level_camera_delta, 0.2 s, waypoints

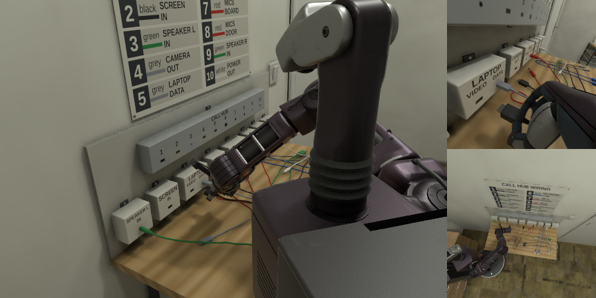R -51 490 811, -44 86 25, 48 -1 88, 8, tips 16 24 91, 15 53 92, 5 38 53, -9 36 47, -18 35 43. Base. Camera 1422, -2 40 92, 100 5 0

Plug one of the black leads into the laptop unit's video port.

R481509511501503500492t502523485i505477483r500500500l501499501 B500500500
